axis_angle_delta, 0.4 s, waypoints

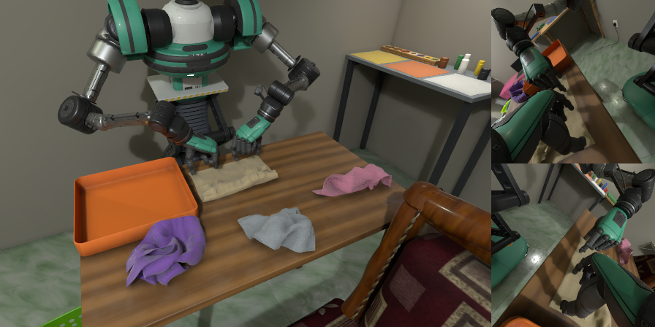R 429 -105 21, 2 -1 -100, 0 100 -1, 38, tips 15 10 124, 15 83 126, 6 43 74, -10 40 66, -21 39 60. L 425 41 24, -1 1 -100, 0 100 1, 38, tips 15 -11 124, 15 -83 125, 6 -44 74, -10 -40 66, -21 -39 59. Base. Camera 1140 -333 541, -73 38 -56, 46 89 1

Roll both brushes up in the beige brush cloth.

right position: -0.1 0.1 -0.6; gripper: 3.8; thumb: 0.0 0.0 0.0; index: 0.0 0.0 0.0; middle: 0.0 0.0 0.0; ring: 0.0 0.0 0.0; little: 0.1 0.0 0.0
left position: 0.0 -0.1 -0.7; gripper: 3.8; thumb: 0.0 0.0 0.0; index: 0.0 0.0 0.0; middle: 0.0 0.0 0.0; ring: 0.0 0.0 -0.1; little: 0.1 0.0 0.0
base: 0.0 0.0 0.0
